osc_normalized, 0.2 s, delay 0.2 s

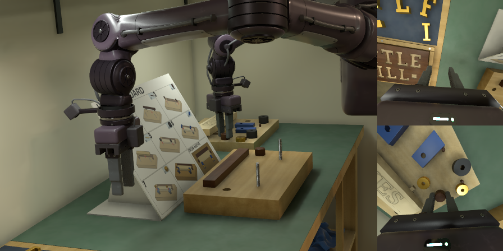R 519 -361 49, 0 0 -100, -83 56 0, 27. L 516 419 145, 0 0 -100, 0 -100 0, 42. Base. Camera 31 1461 514, 31 -92 -22, -95 -30 -6

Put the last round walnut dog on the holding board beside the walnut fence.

[-0.001, 0.001, 0.047, 0.000, 0.000, 0.000, 1.00, 0.000, 0.000, 0.000, 0.000, 0.000, 0.000, 0.24, 0.000, 0.000, 0.000]
